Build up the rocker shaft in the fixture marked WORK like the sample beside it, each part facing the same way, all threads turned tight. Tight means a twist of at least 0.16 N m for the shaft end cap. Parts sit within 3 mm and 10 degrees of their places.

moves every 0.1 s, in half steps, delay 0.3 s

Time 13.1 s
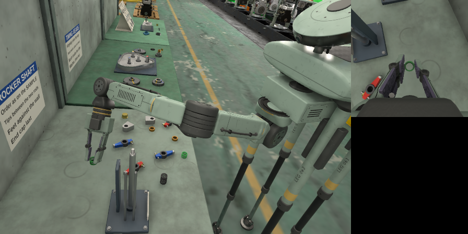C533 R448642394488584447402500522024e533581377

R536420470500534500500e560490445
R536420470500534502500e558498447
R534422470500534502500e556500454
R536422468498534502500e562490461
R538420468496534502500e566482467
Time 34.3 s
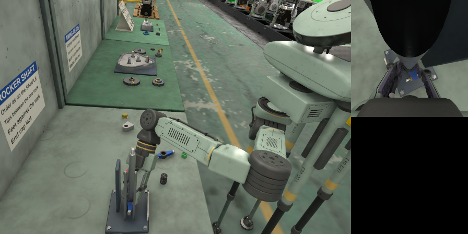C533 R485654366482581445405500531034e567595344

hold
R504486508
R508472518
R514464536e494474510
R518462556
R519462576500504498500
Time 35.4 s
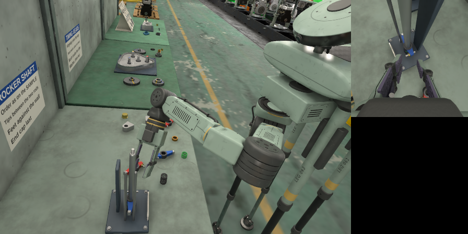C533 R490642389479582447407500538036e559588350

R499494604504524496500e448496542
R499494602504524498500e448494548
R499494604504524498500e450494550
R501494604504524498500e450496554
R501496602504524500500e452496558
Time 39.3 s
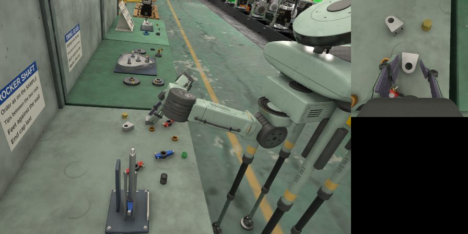C533 R491663493444582485474500597053e515596414

hold
hold
R500500500500500500460
R500500500500500500460
R500500500500500500460
R500500500500500500460
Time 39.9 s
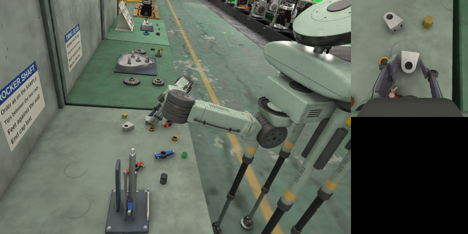C533 R491665493444582485474500597053e515597414

R500500500500500500460
hold
hold
hold
hold
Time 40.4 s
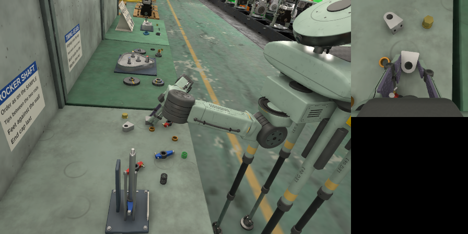C533 R491665493444582485474500597039e515597414

hold
R500484498
R500468494
R500448482e510470474
R498438466e516460460
R496436444e523464436
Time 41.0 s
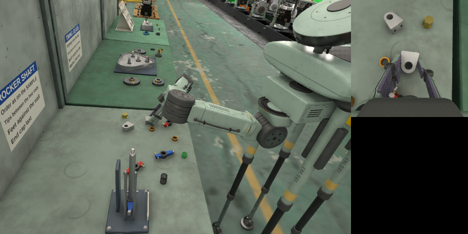C533 R491662493444582485474500597038e515595413

R497440424500500500500e531468416
R497446414e539470408
R497448410e545474406
R497448408e549482408
R497450410e553488414
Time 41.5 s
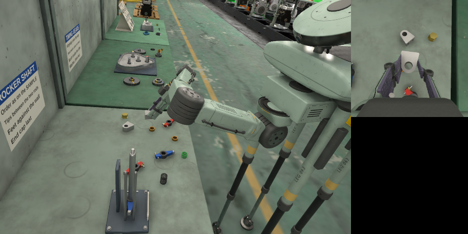C533 R490646478444582486475499597038e523586394

R495450412e557490418
R495450410e561494421
R495448410500500500500e565498425
R495448408e569502429
R497450412498500500500e567504437
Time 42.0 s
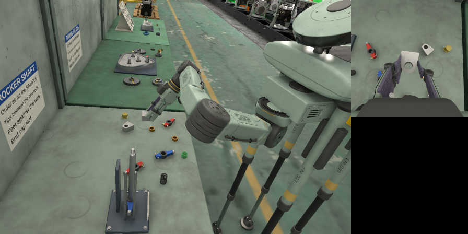C533 R489632453444582486475499597038e538583370

R495450412e564508445
R495450412e562510451
R497450412e562510455
R497450410500500500500e560512461
R495450410e556514466
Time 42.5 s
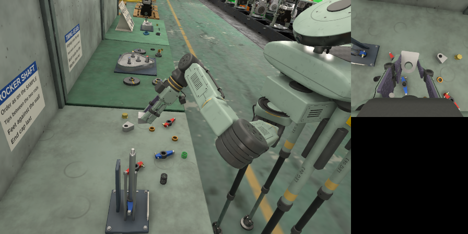C533 R488618428444582486476500597038e557585353

R495450410e552512470
R497448410e548510476
R497450410e544508480
R495454406e542508482
R495462404e538510484
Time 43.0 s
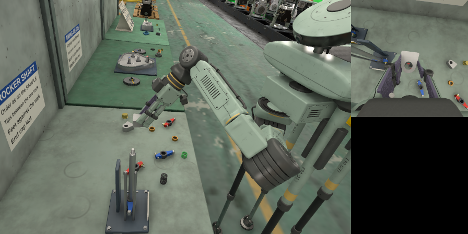C533 R487604403444582487476499597038e572588343

R497474402e538516484
R497490418498500502500e530520486
R497502434e524522488
R496508450e516516492
R498510464500500500500e514512494
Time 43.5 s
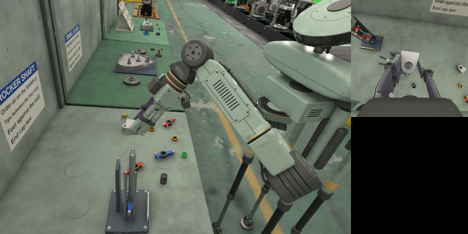C533 R486594377444582487476499597038e582592339

R500508478
R500504488
R500502494
hold
hold
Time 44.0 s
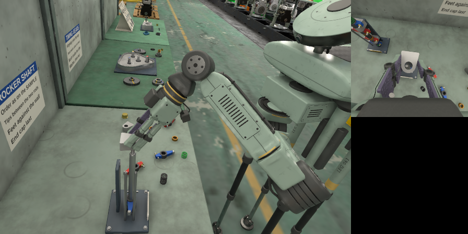C533 R485596366444582487476500597038e585596337

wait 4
R500502500
R500506498
R500510498
R500510500
R500510500
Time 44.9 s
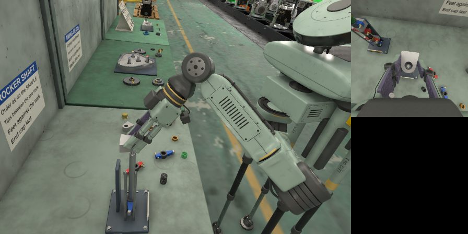C533 R485597366444582487476500597038e586596337

R500512500
R502512500
R502510500
R500508500
R500510500
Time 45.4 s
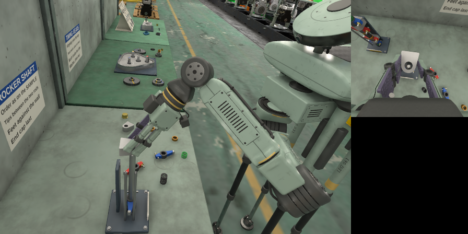C533 R485600366444582487476500597038e586599337

R500510500
R500510500
R500510500
R500510500
R500510502
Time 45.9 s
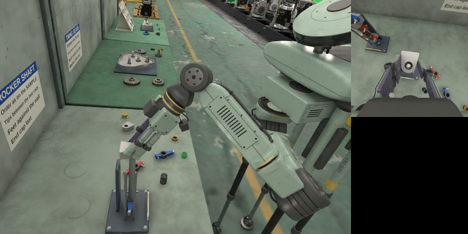C533 R485603366444582487476500597038e587601336

R500510502
R500508500
R500510500
R500510500
R500510500
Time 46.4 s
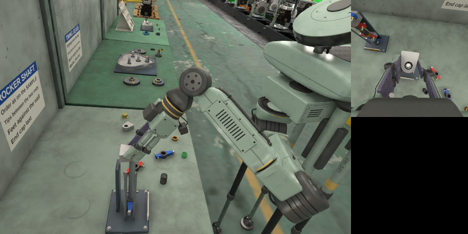C533 R485606366444582486476500597038e587602336

R502508500
R502510500
R500510500
R500510500e504498500
R500510500
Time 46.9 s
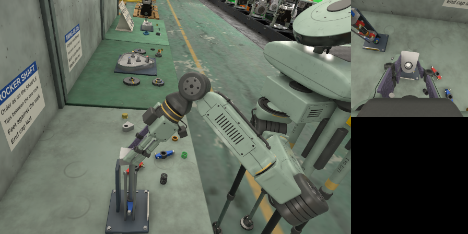C533 R485608366444582486476500597038e587605335

R502510500
R500510500
R500510500
R500508500
R500508500
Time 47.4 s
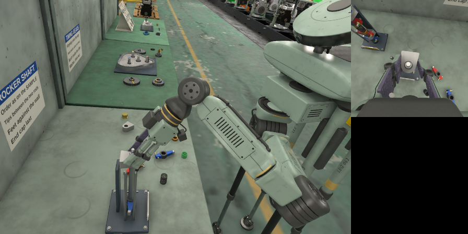C533 R485611366444582486476500597038e588606335

R500508500
hold
hold
hold
R500508500
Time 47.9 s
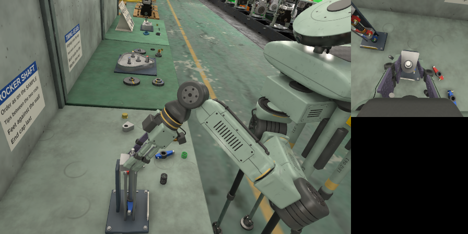C533 R485614366444582487476500597038e589607335

R500518500
R500532500
R502544500
R502552500e510528498
R500558500e512528498
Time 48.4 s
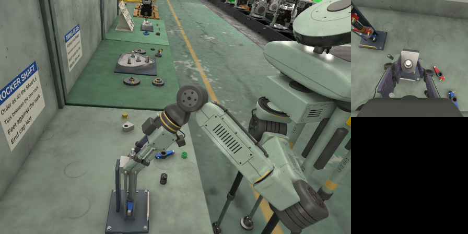C533 R485618366444582487476500597038e589610335

R500562500
R500562500
R500558500
R502560500e510530502
R502552500
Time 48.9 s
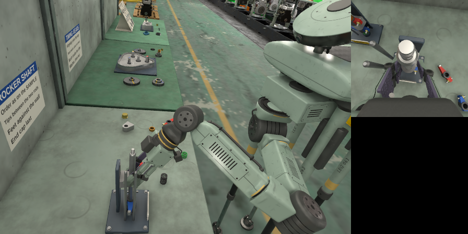C533 R485634366444582487476500597038e593620334

R502542500
R500530502
R500520500
R500512500
R500506500
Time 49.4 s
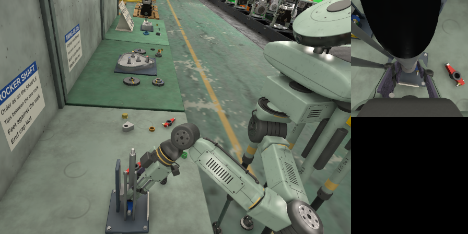C533 R485647366444581486476500597038e595627334

hold
hold
R500500500500500500510
R500500500500500500506
hold
hold
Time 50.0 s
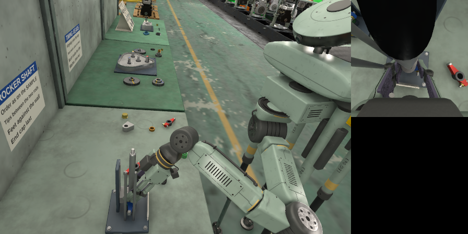C533 R485649366444582487476500597038e595628334

hold
hold
R508486502
R520472504
R538464508e524480496
R554462516e536476496
